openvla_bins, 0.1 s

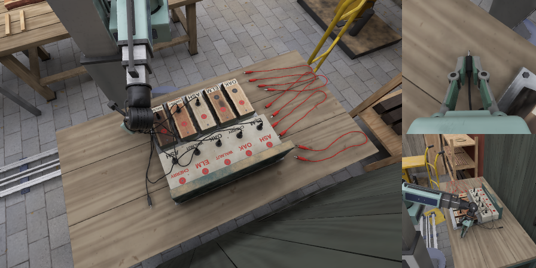R -306 -35 851, -50 6 87, 51 -79 35, 12. Base. Camera 1606, -1 -41 -91

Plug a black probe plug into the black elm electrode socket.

128 127 122 125 137 136 0 128 128 128
